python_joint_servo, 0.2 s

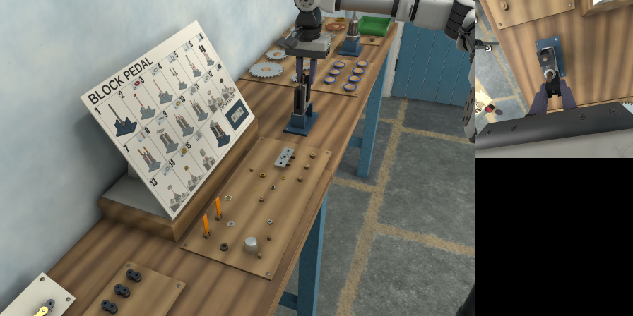R joints 85 92 -87 90 92 -93 -86, 668 -356 125, 0 1 -100, 100 3 0, 24. Torso joints 687. Camera 354 624 643, 39 -69 -61, -89 -45 -7
arm.servo_j([1.483, 1.607, -1.512, 1.573, 1.612, -1.628, -1.506])
arm.gripper.move(0.024)
torso.move(0.687)

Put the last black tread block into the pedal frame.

arm.servo_j([1.485, 1.592, -1.521, 1.576, 1.597, -1.617, -1.507])
arm.gripper.move(0.019)
